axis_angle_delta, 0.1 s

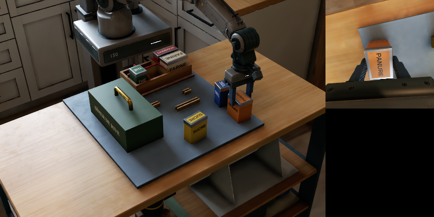R 744 144 89, 0 0 -100, -5 -100 0, 54. Base. Camera 1726 -684 1015, -70 38 -60, 49 87 -3

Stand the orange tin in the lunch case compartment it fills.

position: 0.0 0.0 0.1; rotation: 0.16 -0.51 0.84 0.1; gripper: 4.3
base: 0.0 0.0 0.0
